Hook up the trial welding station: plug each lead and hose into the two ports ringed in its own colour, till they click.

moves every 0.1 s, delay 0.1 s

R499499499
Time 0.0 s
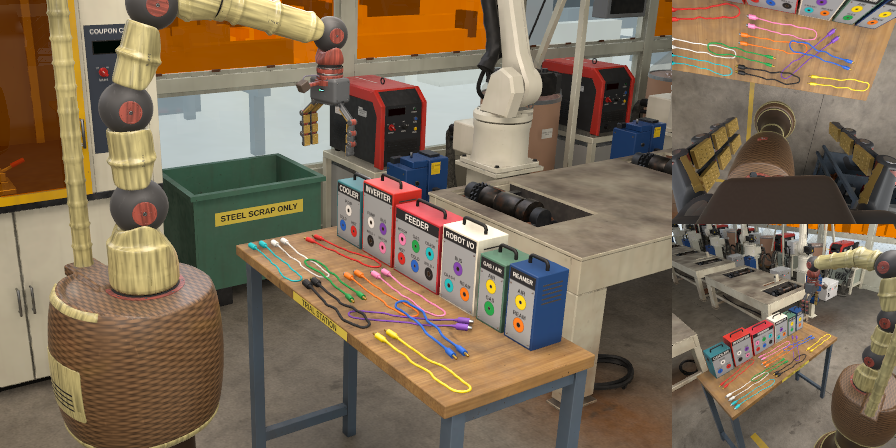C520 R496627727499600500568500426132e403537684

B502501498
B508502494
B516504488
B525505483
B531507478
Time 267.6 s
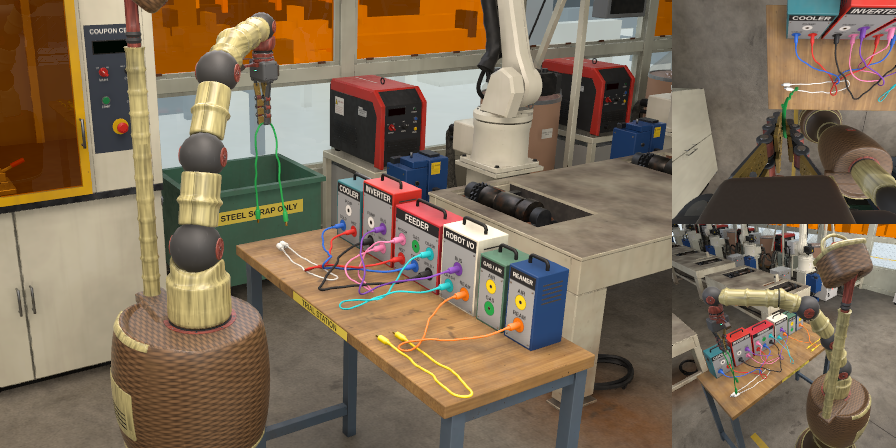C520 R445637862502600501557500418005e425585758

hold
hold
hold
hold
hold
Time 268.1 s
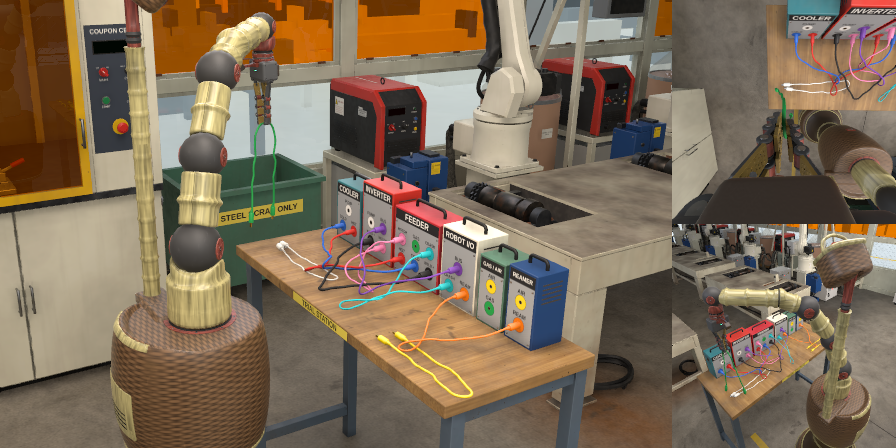C520 R445637862502600501557500418005e425585758

hold
hold
hold
hold
hold
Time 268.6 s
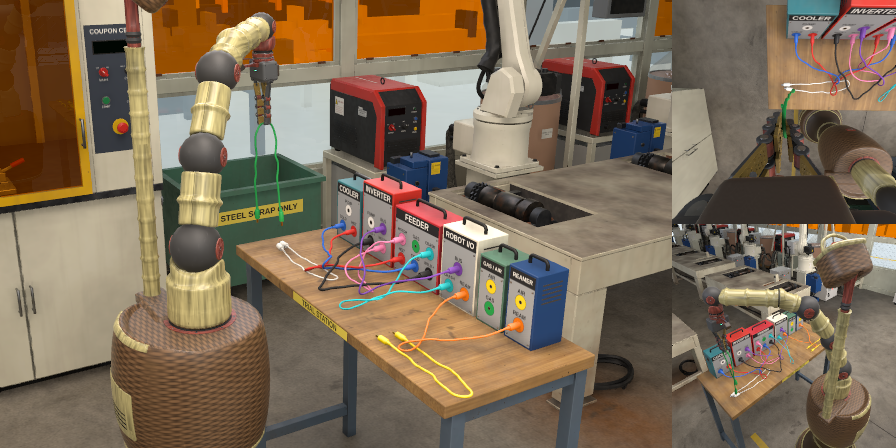C520 R445637862502600501557500418005e425585758

hold
hold
hold
hold
hold
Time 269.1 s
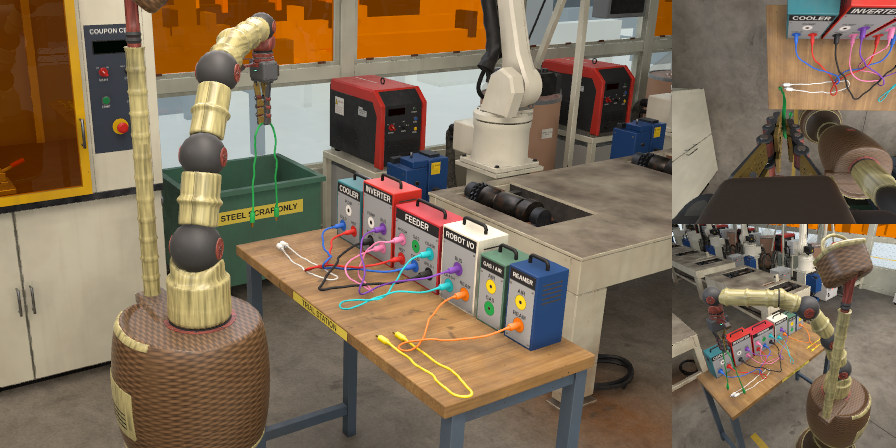C520 R445637862502600501557500418005e425585758

hold
hold
hold
hold
hold
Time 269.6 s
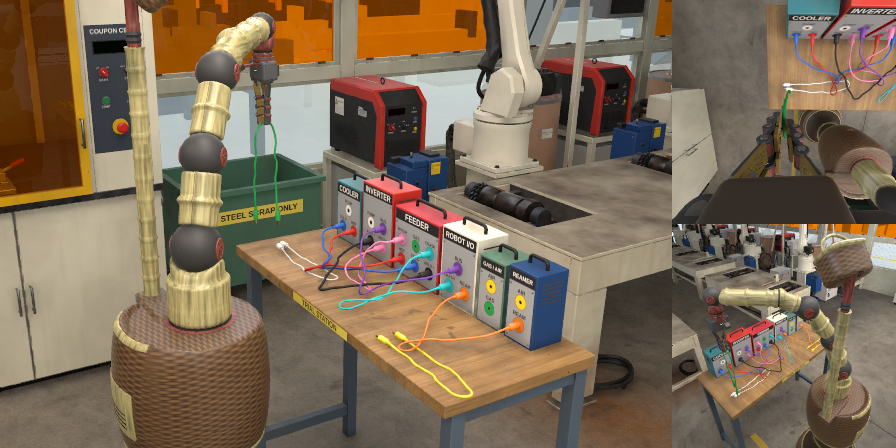C520 R445637862502600501557500418005e425585758

hold
hold
hold
hold
hold
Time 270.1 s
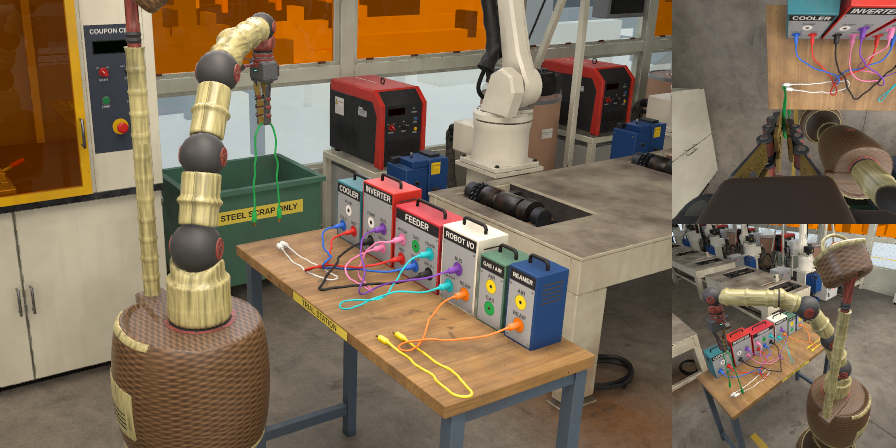C520 R445637862502600501557500418005e425585758

hold
hold
hold
hold
hold
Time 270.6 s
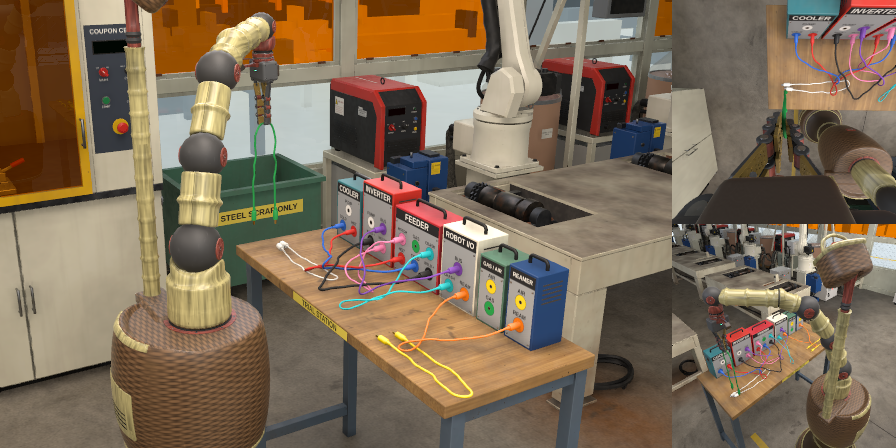C520 R445637862502600501557500418005e425585758

hold
hold
hold
hold
hold
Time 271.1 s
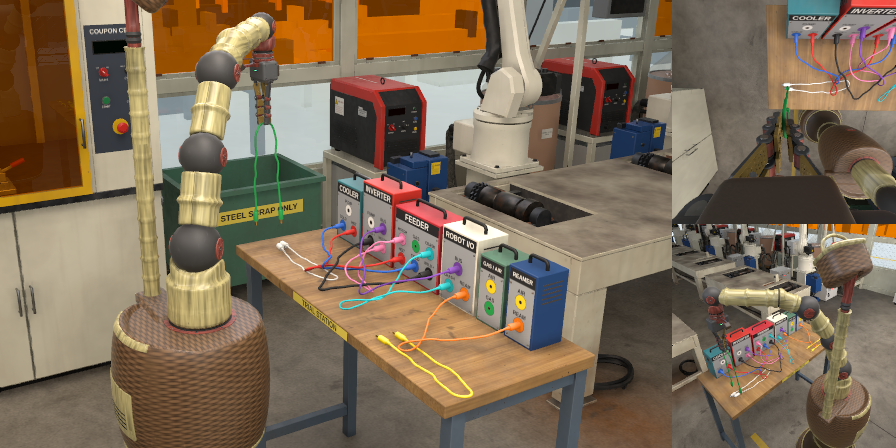C520 R445637862502600501557500418005e425585758

hold
hold
hold
R502498494
R505498489
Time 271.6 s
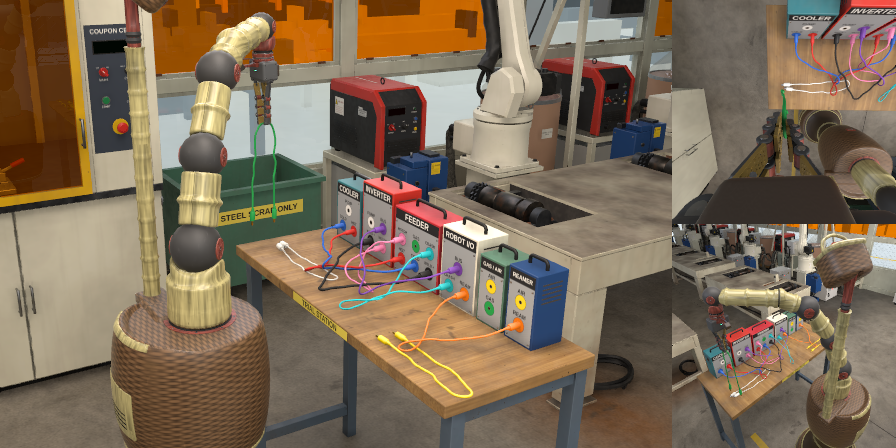C520 R445637862502600501557500418005e425585758

R510498483
R513498477501499500500
R517498471
R520498466500498500500
R524498461
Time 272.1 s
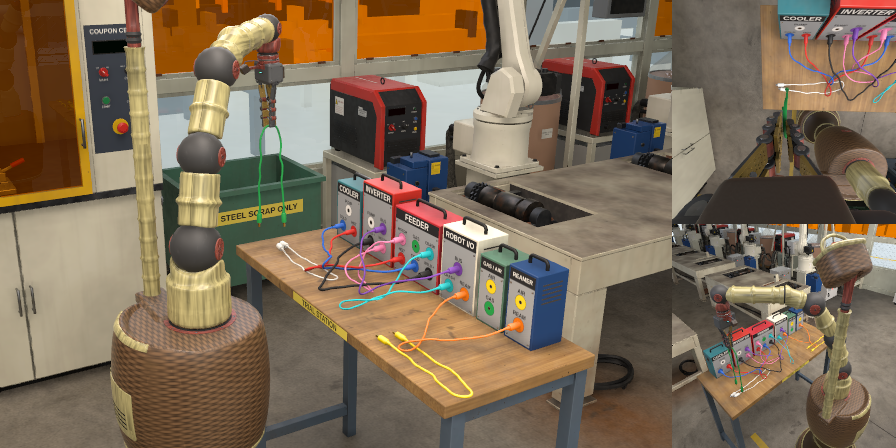C520 R450637853501600502557501418005e425581749

R527499456499498499500
R529498452499498499500
R530498450499498499500
R531498449499498500500
R531499450499498500500
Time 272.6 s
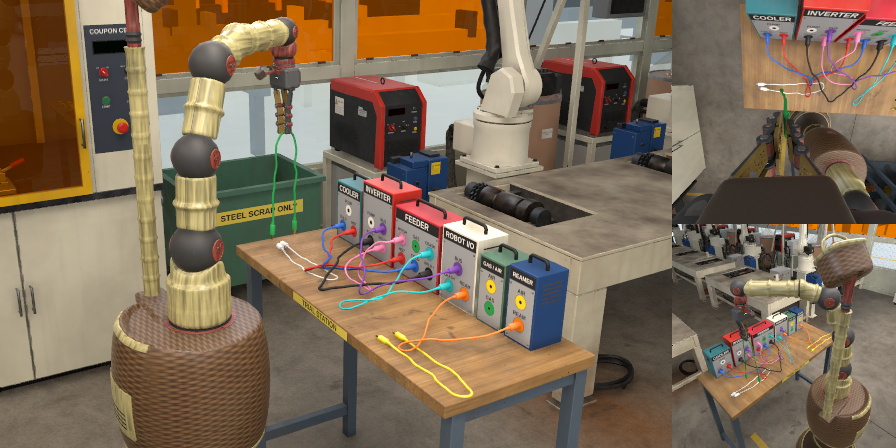C520 R464638831501600502560500420005e425576732

R531499450500498499500
R531499450499498499500
R531498449499497499500
R532498449
R532499449499498499500
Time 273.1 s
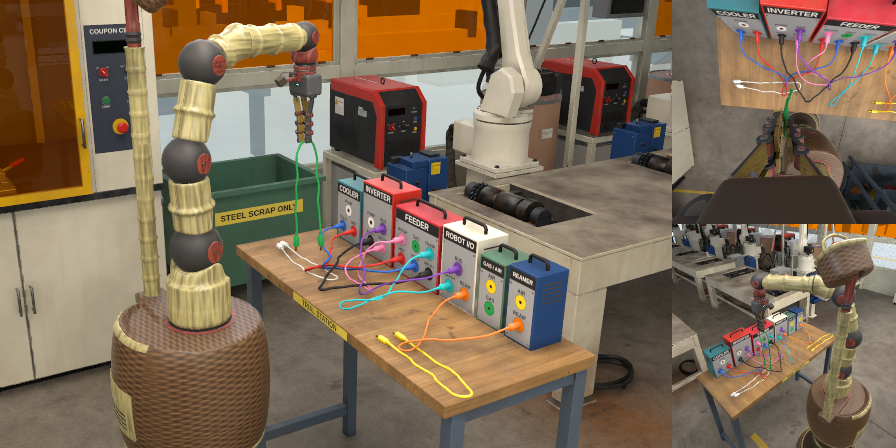C520 R480638806501600502564501423005e422573717

R531499449499498499500
R531498450499498499500
R532498450499498500500
R532498449499497500500
R533500449
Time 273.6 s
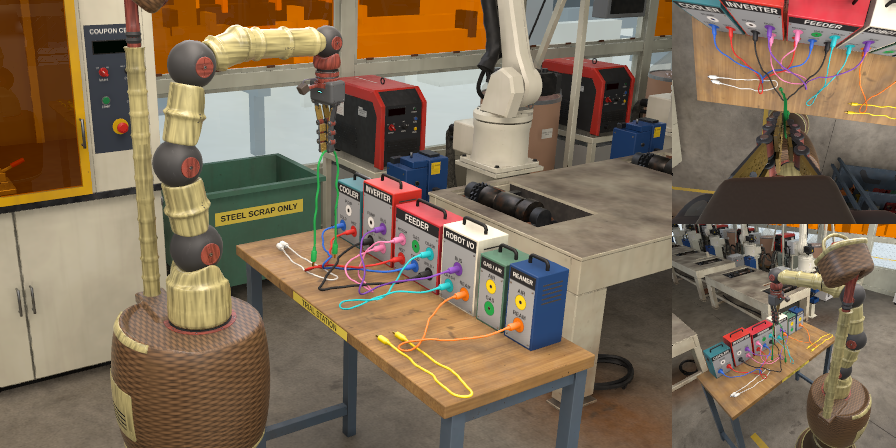C520 R496638781501600502566501425005e418573709

R535501451499498499500
R537503452499498499500
R539506453499498499500
R539510454498498499500
R537514456498498499500
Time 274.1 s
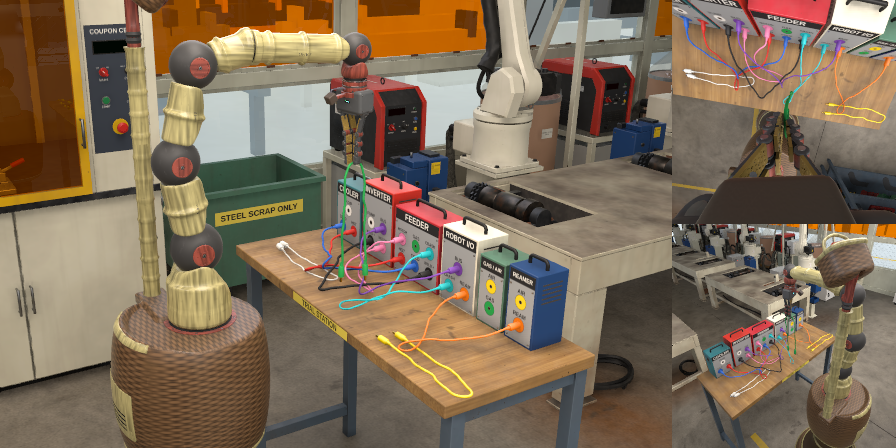C520 R514640756501600503569502428005e419573709

R534516459499498499500
R529519465499498499500
R525521470
R520522476499499499500
R515522482
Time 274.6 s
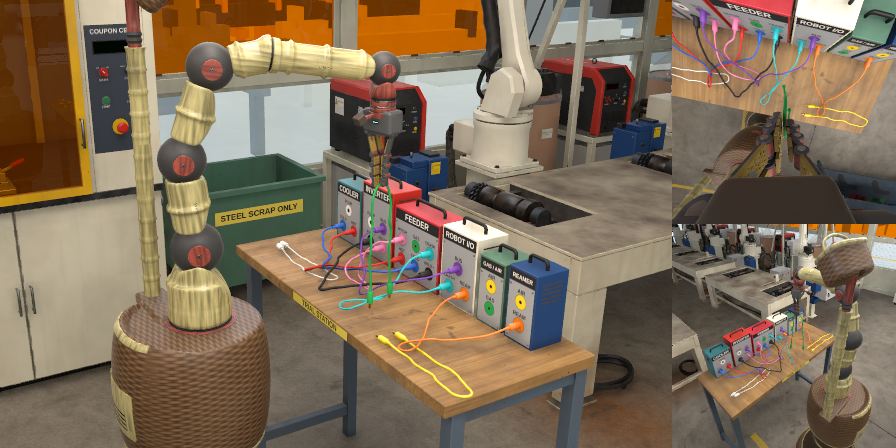C520 R531650737501600502572501430005e428574710

R510520488500499499500
R507517491
R503510495
hold
hold
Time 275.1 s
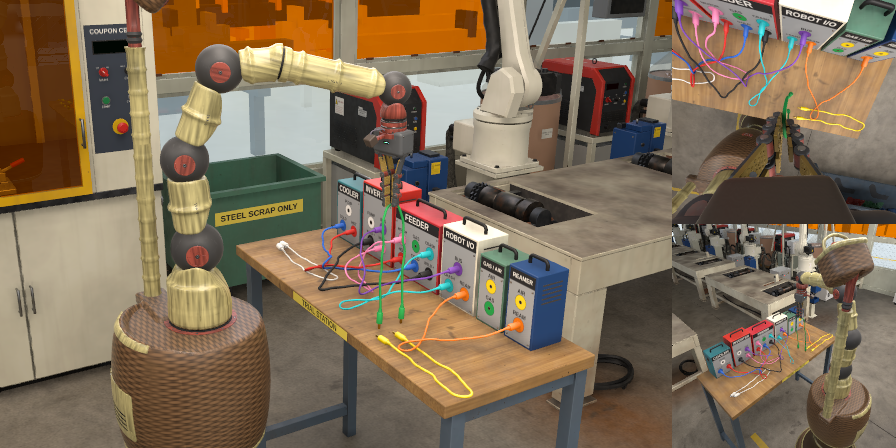C520 R536660731501600502572501431005e433575710

hold
hold
hold
R498499500
hold
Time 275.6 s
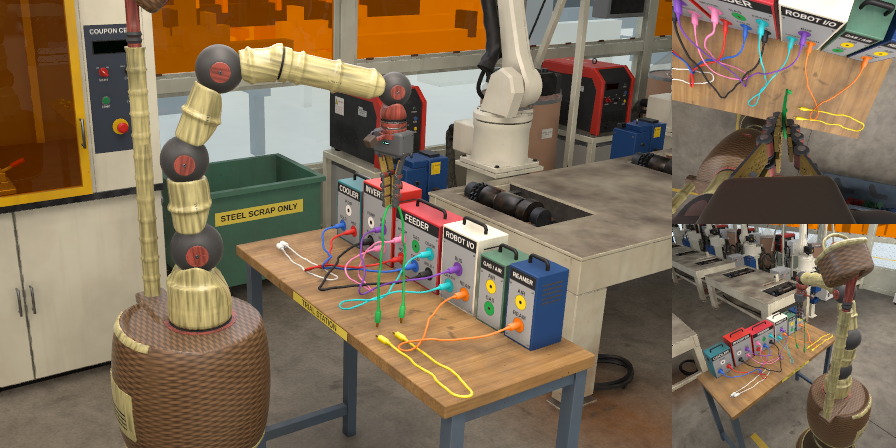C520 R536660731501600502572500431005e433575710

hold
R499498500
hold
hold
R493506507499500499500
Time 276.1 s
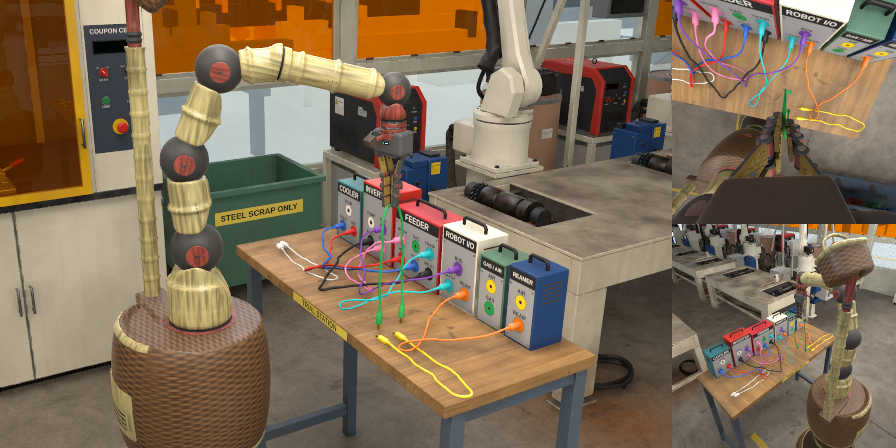C520 R536660731501600502572500431005e433575710

R486513516498500498500
R478519526496500496500
R473521532496500495500
R470525535496500495500
R469526536496500495500
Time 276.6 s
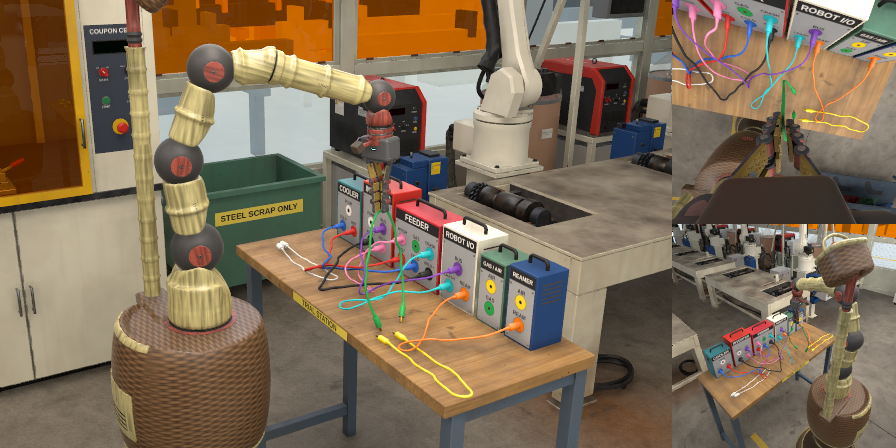C520 R528667741506600497572493431005e427575711

R468528535496500496500
R467530534497500496500
R467533532497500496500
R468534531496500495500
R469536531496500495500
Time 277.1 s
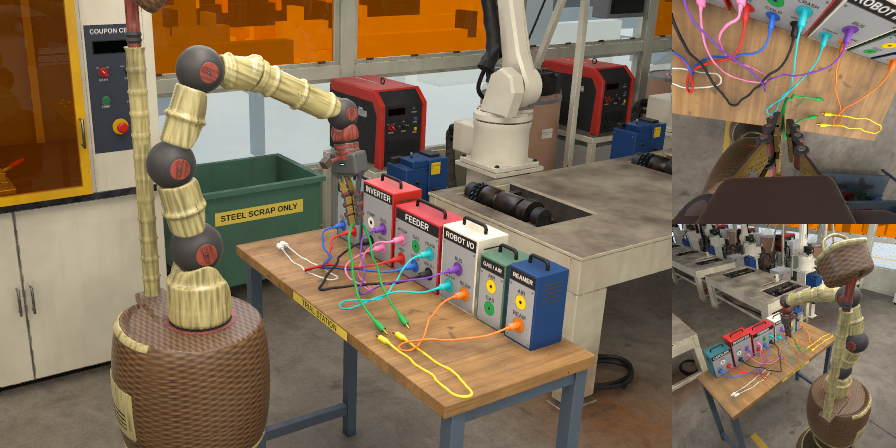C520 R512683759515598488571481432005e422576711

R469538531496500496500
R470539529497500496500
R471539528497500496500
R471539527497500495500
R472540527496500495500
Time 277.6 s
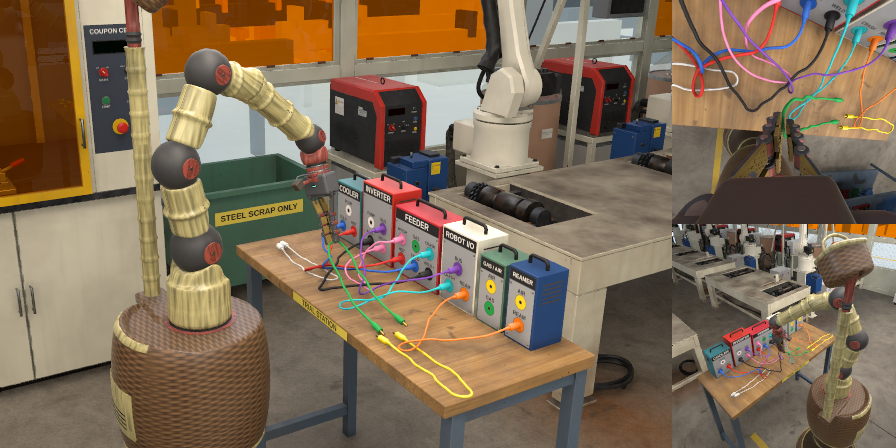C520 R497703775524595480569469434005e426579720

R474540525496499496500
R477539522496499496500
R481536516497500497500
R485532512498500497500
R491524507
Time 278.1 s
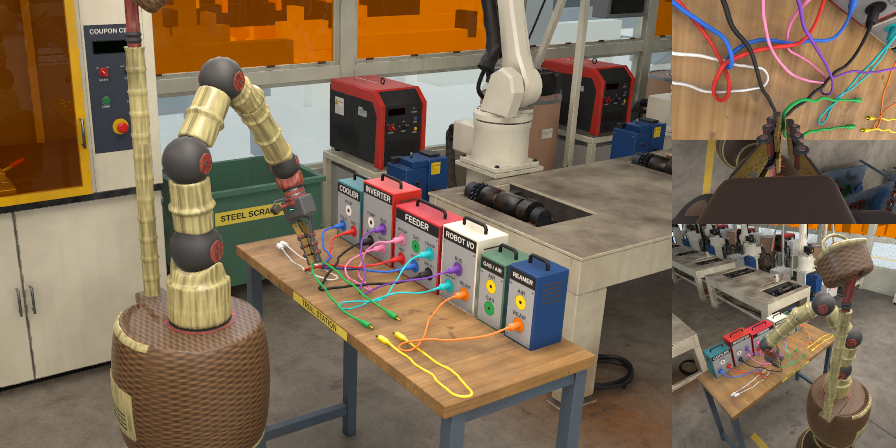C520 R484723787532591472566458438005e430586739

R494518503500500500525
R498508501
R499502500501500500500
hold
hold
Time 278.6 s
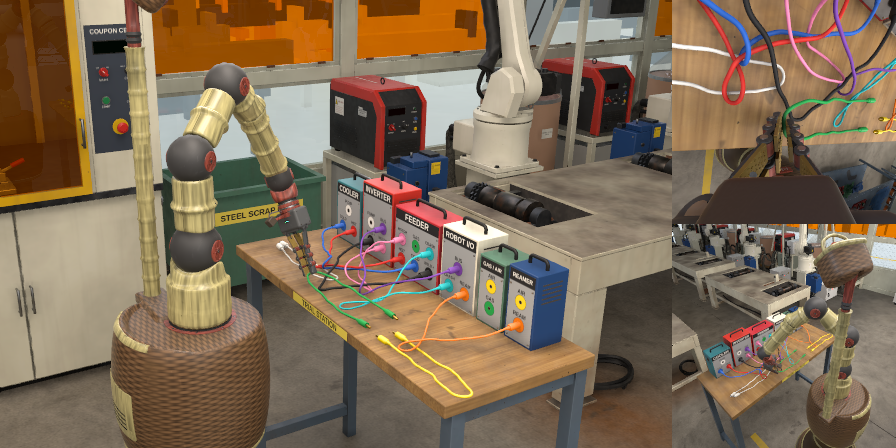C520 R482732790533590471565456438007e432590746

hold
hold
hold
hold
hold
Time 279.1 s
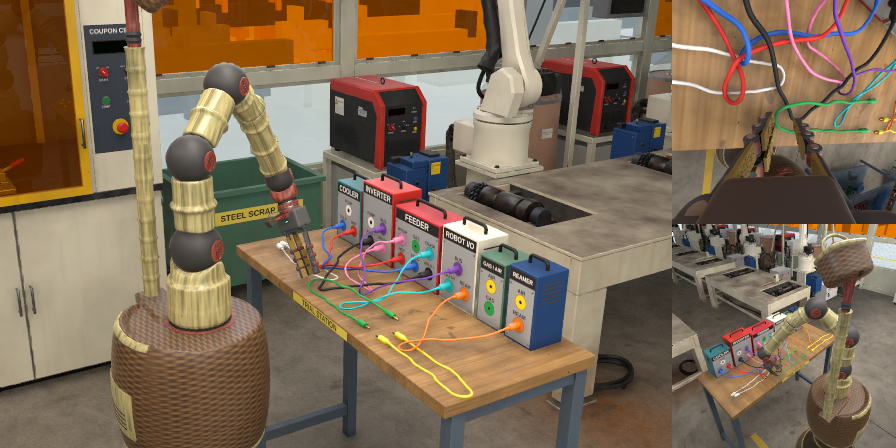C520 R482732790533590471565456438030e432590746

hold
hold
R500498498
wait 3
R500476498
R501455496501502501500
R505451488502508501500
R509466479503514502500
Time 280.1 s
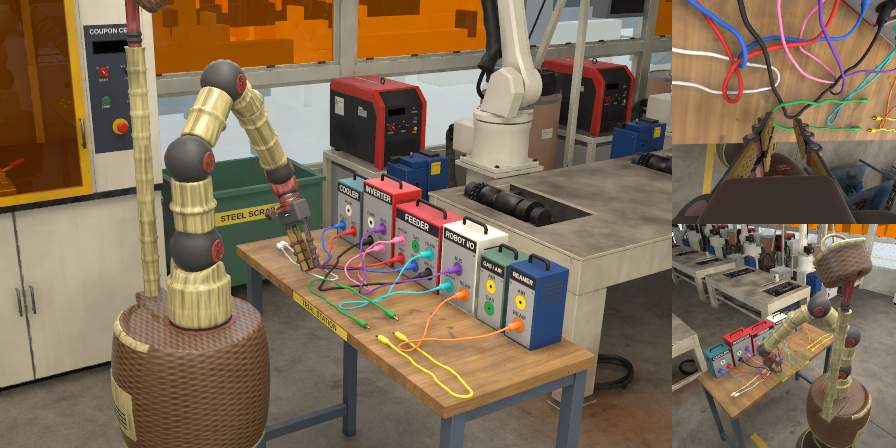C520 R482723790533590472565457437030e430587740

R512482476503518503500
R513491476504519503500
R512497475504520503500
R511498475504520502500
R511498474504519501500
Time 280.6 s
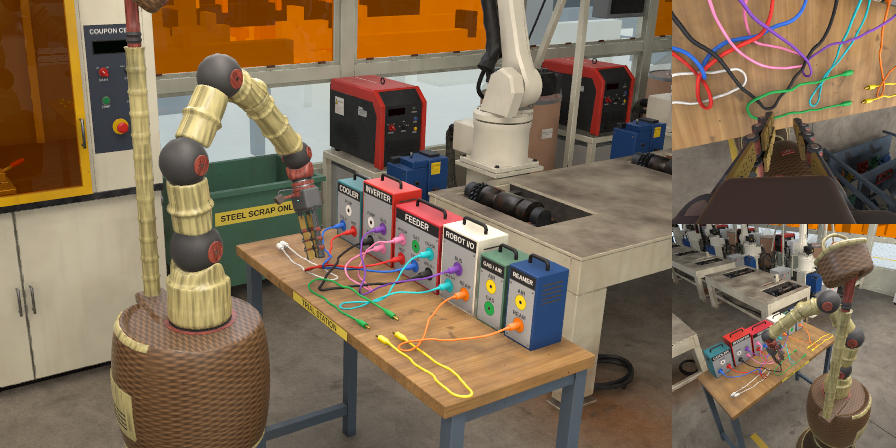C520 R488714779520593470545465418030e430583730

R512499475505519501500
R512499475505519501500
R512499475505519500500
R512498476505519499500
R512498475505519499500
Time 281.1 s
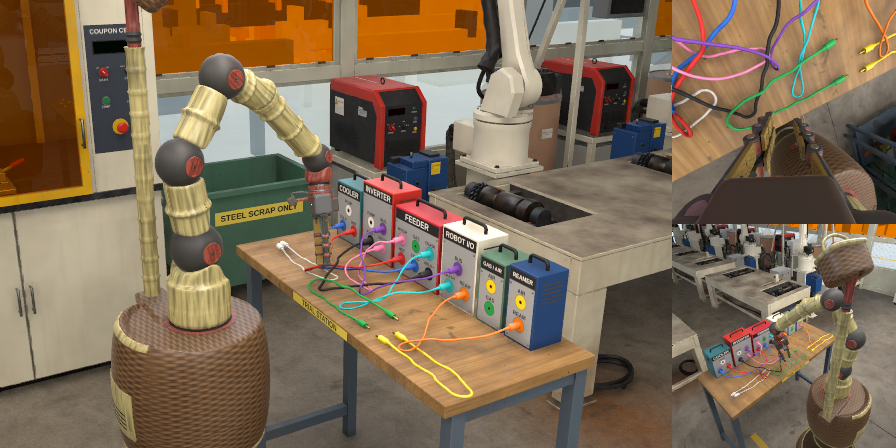C520 R494714767508596474515473405030e432582725

R512498475504519500500
R512499475504518499500
R512499476505518498500
R512499476505519498500
R512498476504519498500
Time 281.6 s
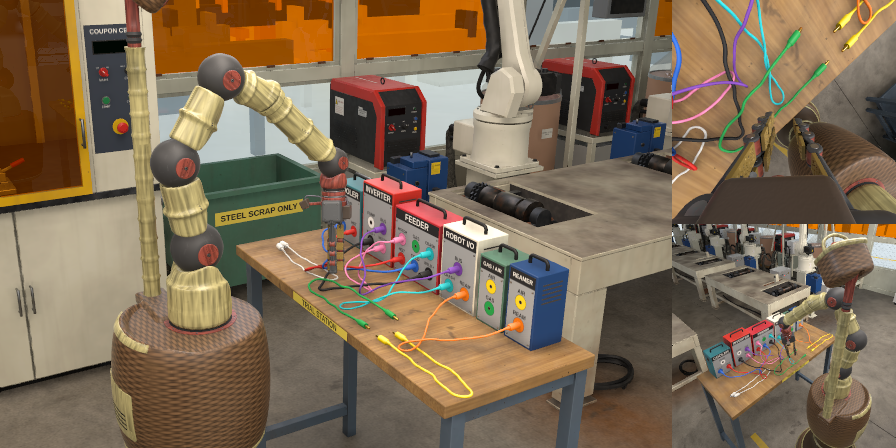C520 R500714755501598481482482403030e432581719

R512498476504519498497
R512498476504519497497
R512499475504519497497
R512499475504518497497
R513499476503518496500
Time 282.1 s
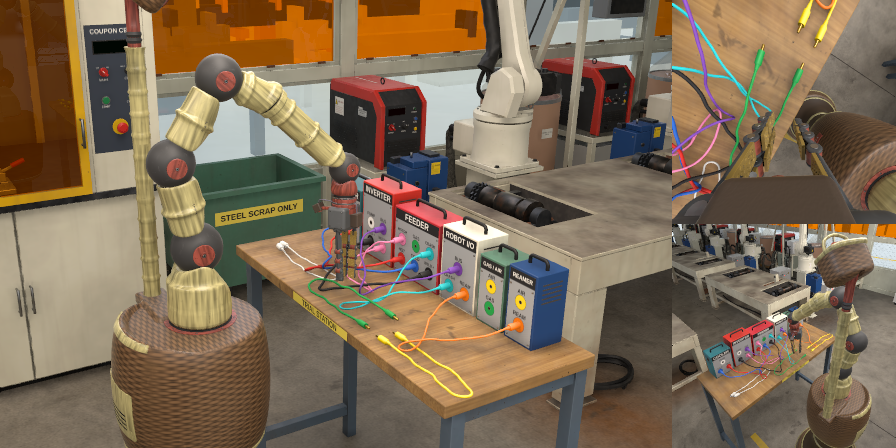C520 R506714743500599489450490414028e432581715

R513498476503519496500
R512498477503519496500
R510498479502517496500
R508499482501514496500
R506499487501510497500
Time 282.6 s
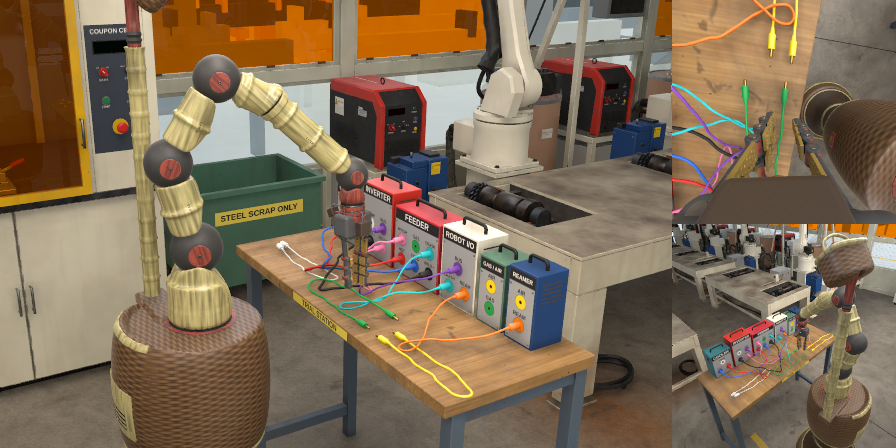C520 R513714731503600495424499435027e431581711

R503499492501506498500
R501498496
Re508495501
hold
hold
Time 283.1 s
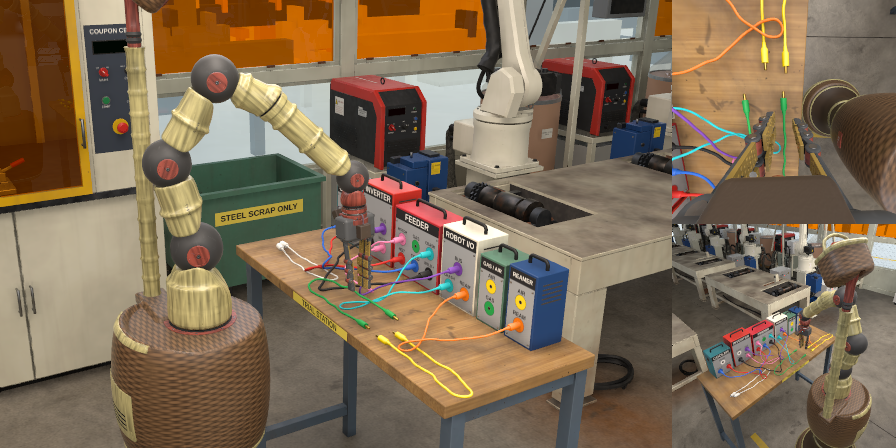C520 R515714727506600496418502443027e430580711

hold
R499499499
R499503499e507499502
R501522498e521504505
R503543498500501501500e536511509
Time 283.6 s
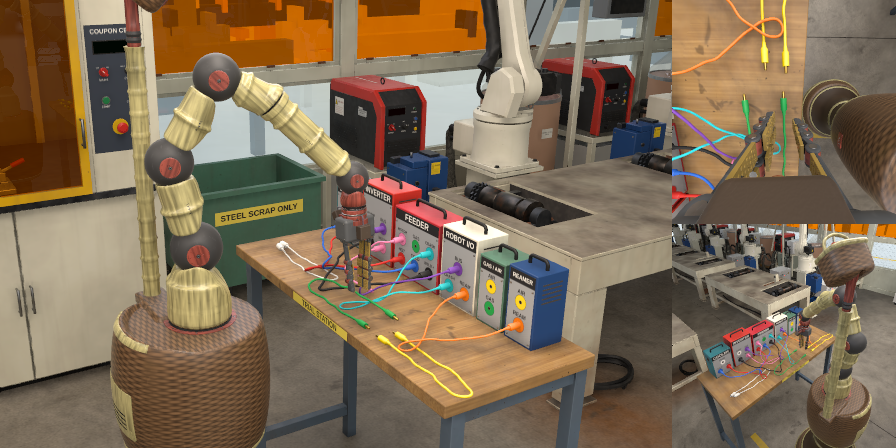C520 R515715727506600495418502442027e431580711

R503552498e541517510
R503546498e536515508
R501534498
R499525498
R499512499
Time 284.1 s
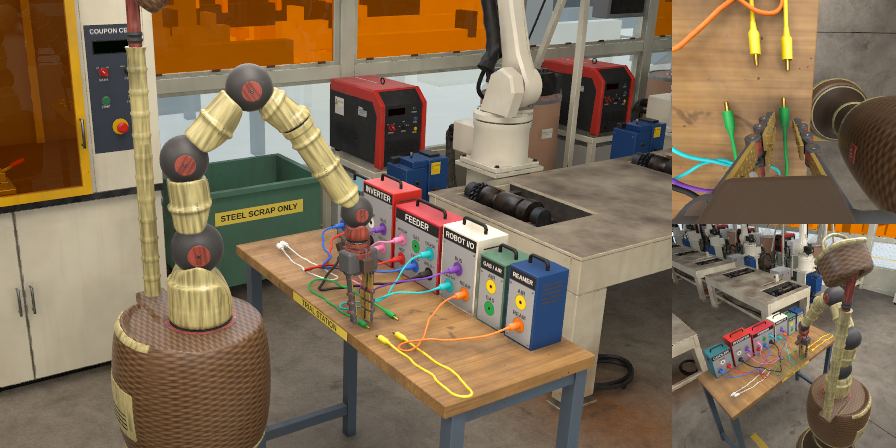C520 R516739727504600495418501443027e450587715

R499504499
hold
R499502499500500500490
R499502499500500500490
R499502499499500500490
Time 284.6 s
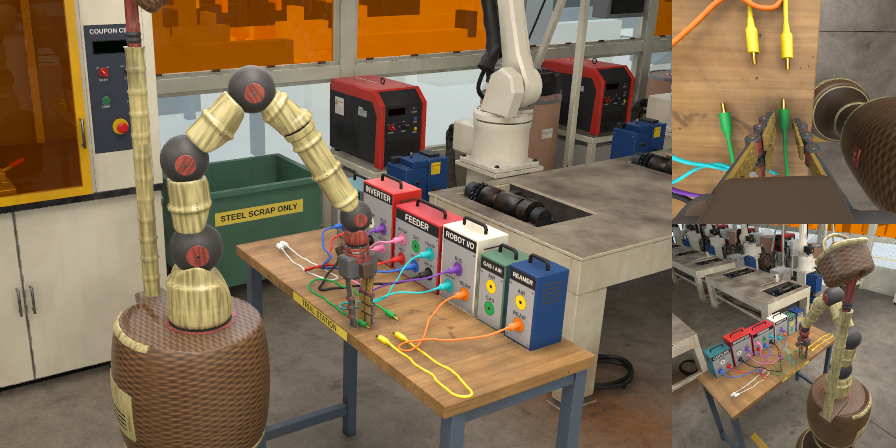C520 R516740727505600496418502443027e451587715

hold
hold
R498502498500500500477
hold
hold
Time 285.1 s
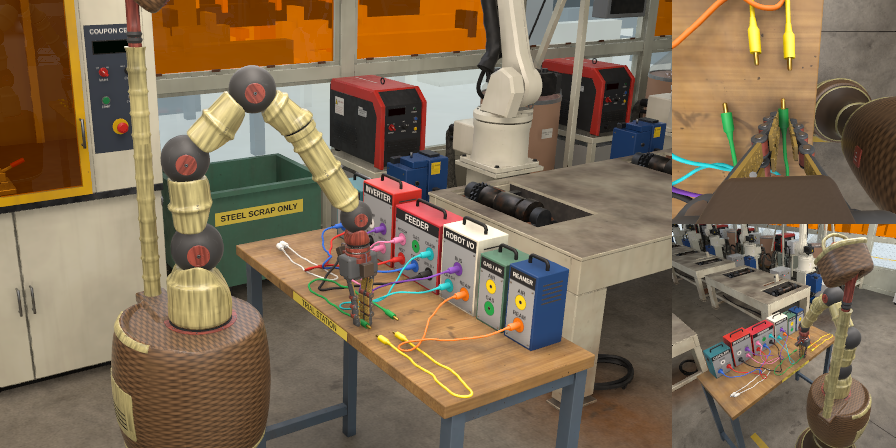C520 R517740727506600496418502443015e451587715

hold
hold
hold
hold
R498499499
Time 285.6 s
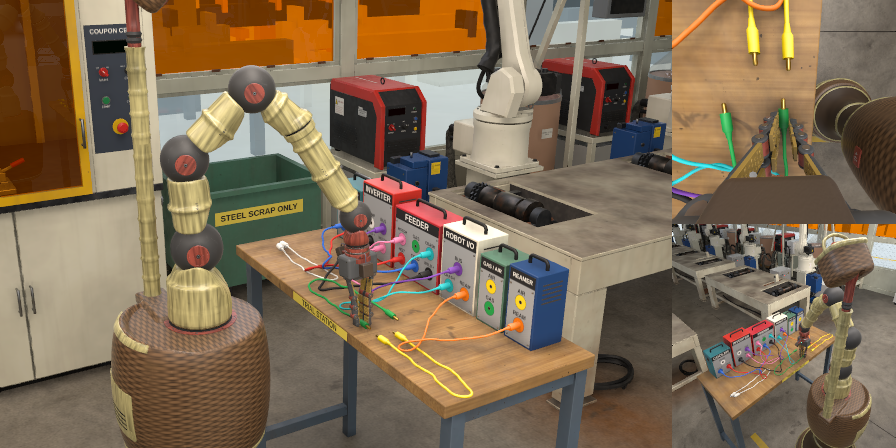C520 R517740727506600496418502443014e451587715

R497489499
R497476500
R498467501
R497469501
R498480501
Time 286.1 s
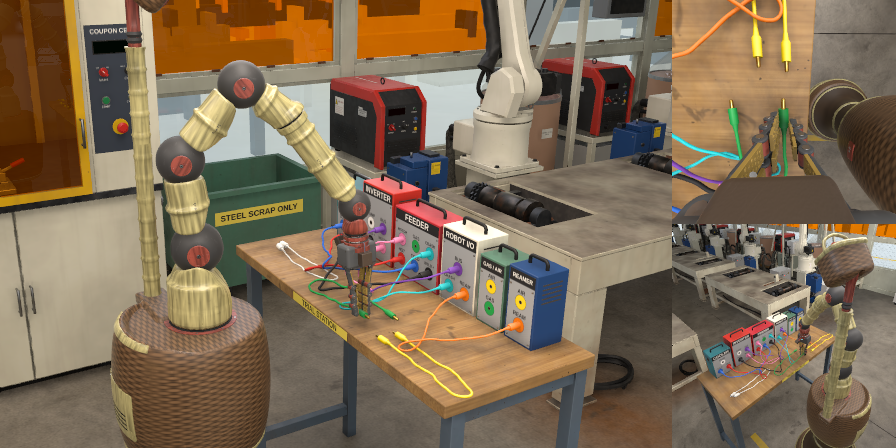C520 R516731727506600495418502443014e444584714

R499492500500500501500
hold
hold
hold
hold
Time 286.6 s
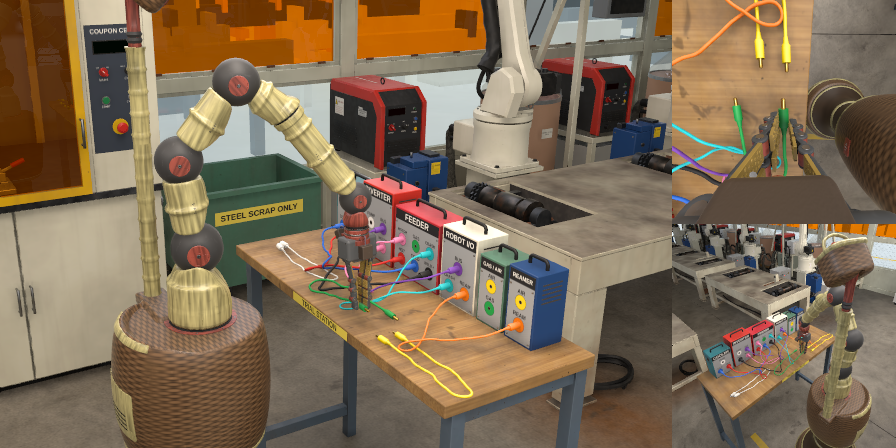C520 R516728727505600495418501443014e442583713

hold
R499499500
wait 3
R500494502500497500500
R501490505500494500500
R502484509500491500500
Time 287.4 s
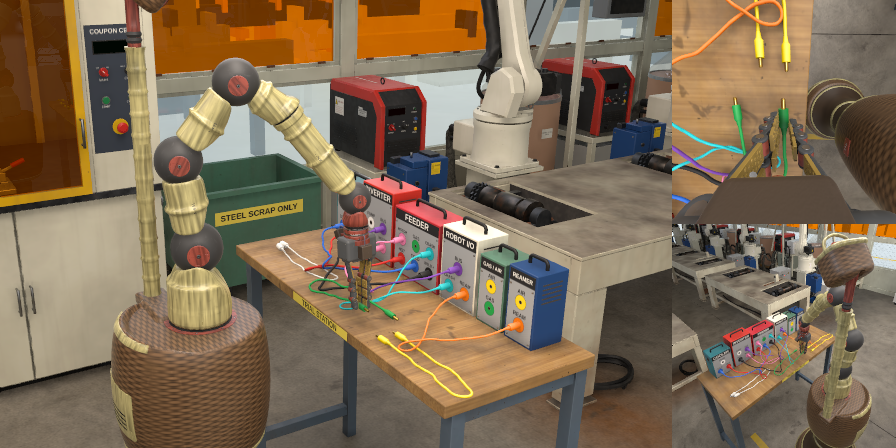C520 R516728727505600495418501442014e441583713

R503481512500488500500
R504476515500484500500
R505472518500481500500
R506470519500480500500
R506470519500479501500
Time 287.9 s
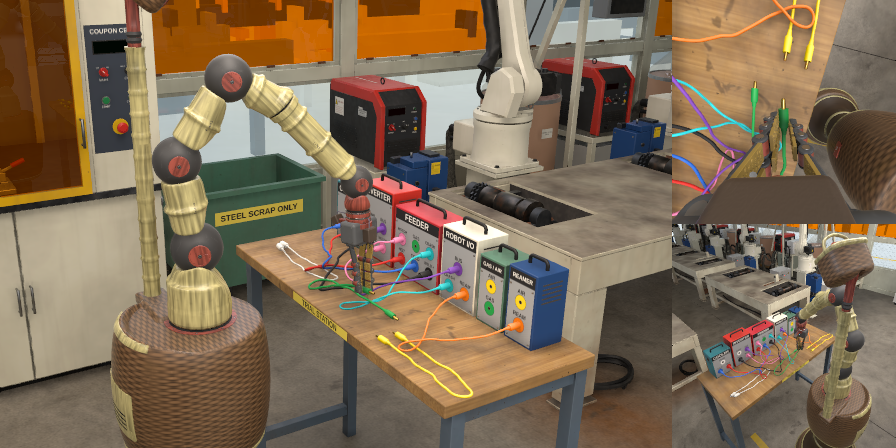C520 R518717734506600496434501424014e437581713

R506472519500479501500
R507473520500480500500
R507476521500480500500
R507479522500480500500
R508485524500480500500
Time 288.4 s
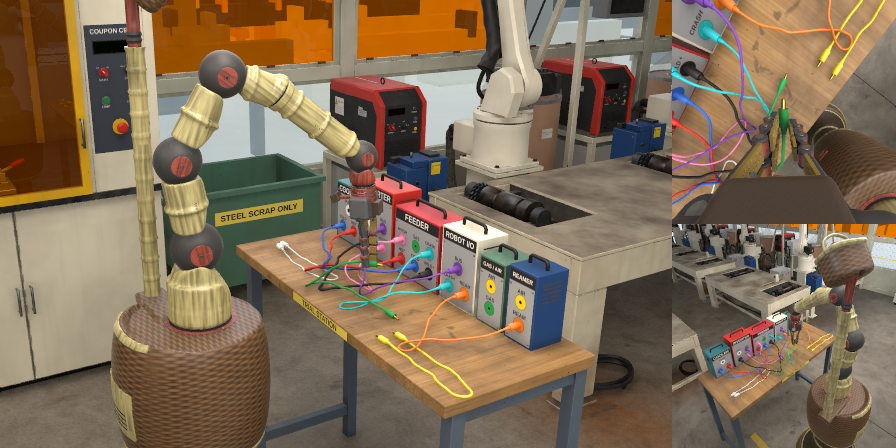C520 R522704745507600498466500406014e434579714

R509490526501480500500
R509496527501479500500
R510499529500479500500
R510503530500480500500
R511505531501480500500
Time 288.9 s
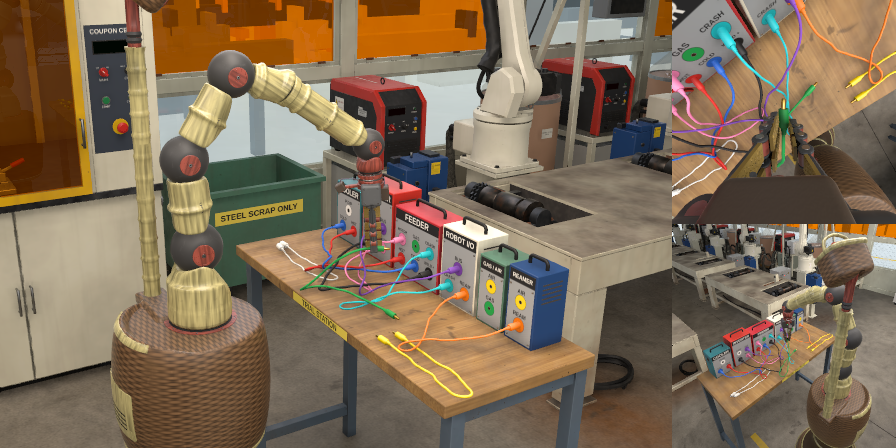C520 R526700759507600500502500400014e439579719

R511506531501480500500
R512507532501480500500
R513510531500481499500
R515513530500483499500
R517515526501486500500
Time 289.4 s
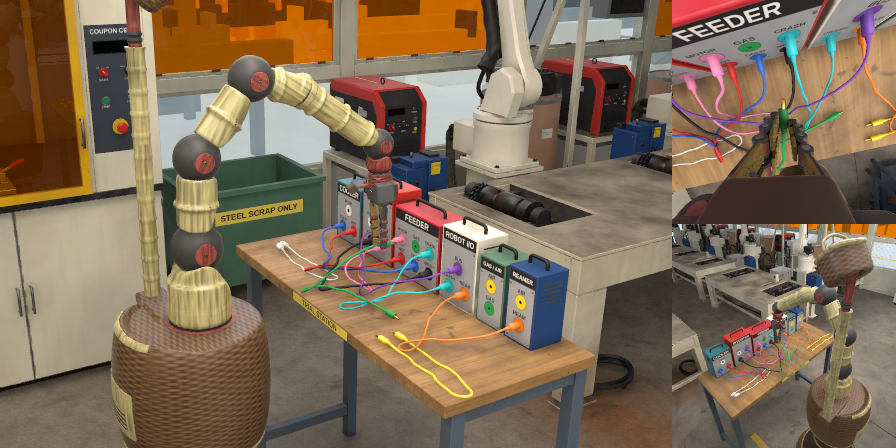C520 R533704776506600502537500407014e450584727

R518514523501489500500
R518513518501493499500
R517511515501496499500
R513507510
R510503506
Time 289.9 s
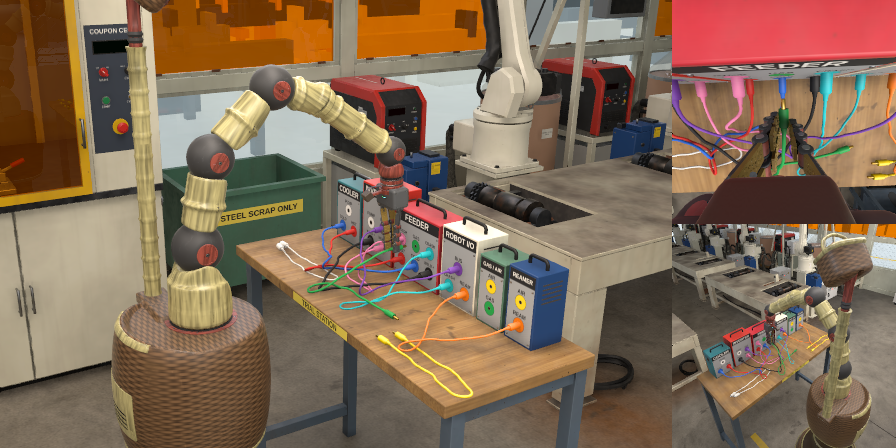C520 R542712788506600503552500415014e461590736

R507499502
R504498501
hold
hold
hold
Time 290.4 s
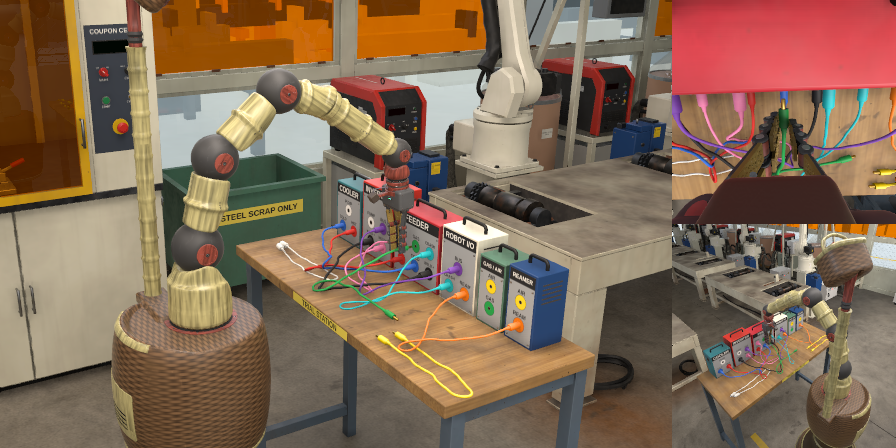C520 R546713790506600504552500415014e464592738

hold
hold
hold
R500498498
R501498498
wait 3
R503498500500499500500
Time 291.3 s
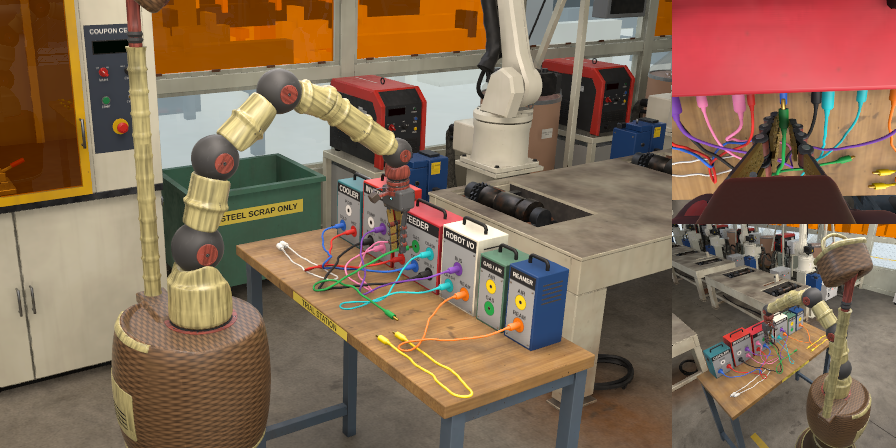C520 R546713790506600504552500415014e464592738

R507498501
R508498502500499501500
R507499502500499500500
R506498503
R505498502
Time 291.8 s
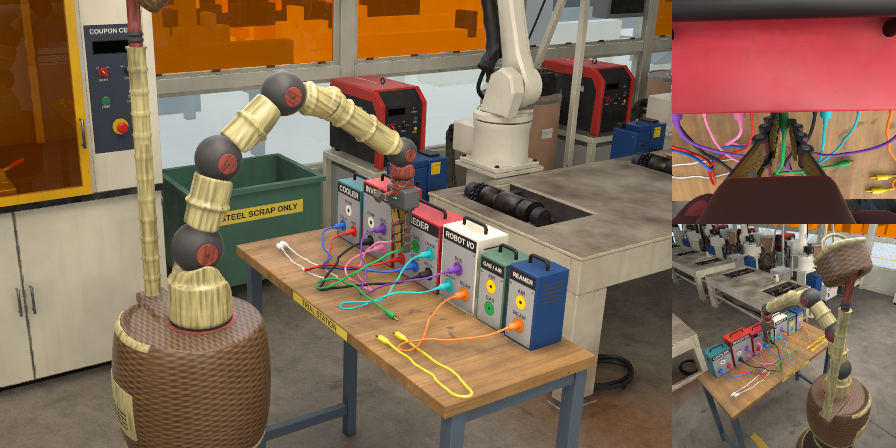C520 R549713791505600504554500416014e466594739

R505498501
hold
R503497500
hold
R503497501
R507497503501500498500
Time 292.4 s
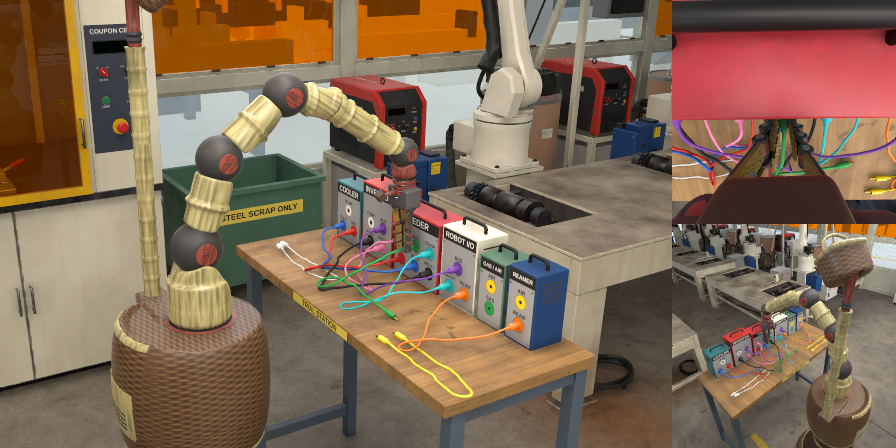C520 R550713792505600503554500416014e468595740

R512496506
R515494508502500497500
R516493509503501496500
R518492510
R518491510503500495500
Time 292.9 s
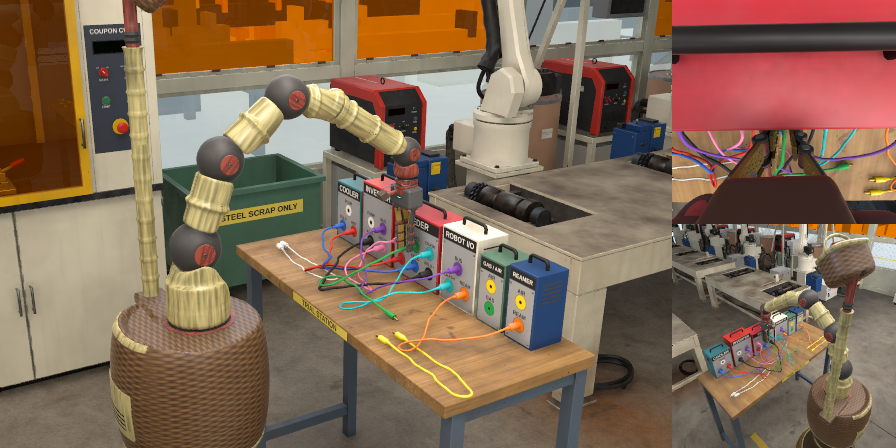C520 R552713793504600503554500416014e470597741

R515491507
hold
hold
R505495501502500497500
R497499496501500499513
R495500495
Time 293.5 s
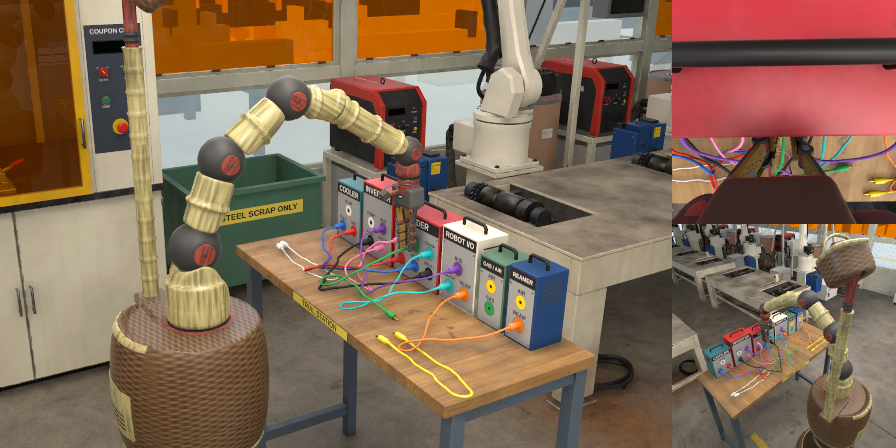C520 R552713793504600503554500416014e471597742

hold
hold
hold
hold
hold
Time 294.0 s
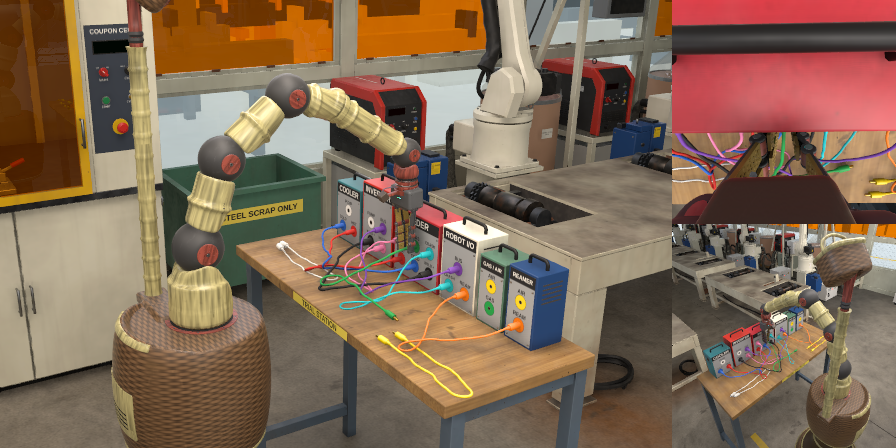C520 R552714793505600503554500416022e469595740

R499499499
hold
hold
hold
R494477493500503500500
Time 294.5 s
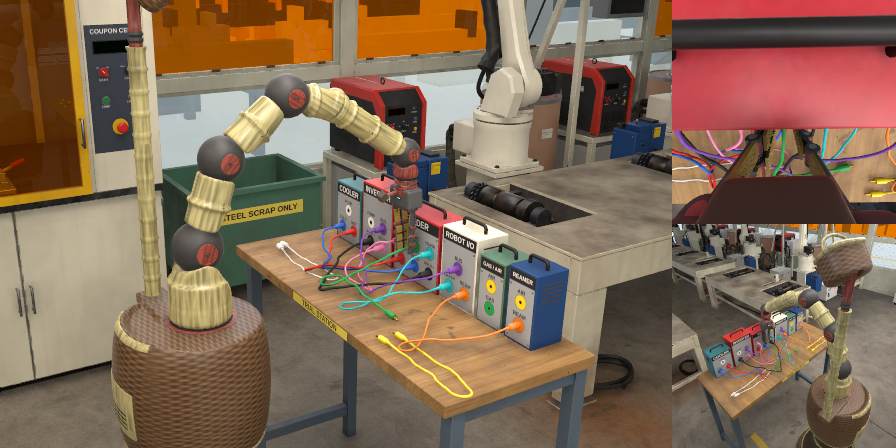C520 R551714793505600503554500416027e469595740

R489460487500506500500
R487461481501512499500
R488482478501517499500
R492497478501520500500
R494502479501521500500
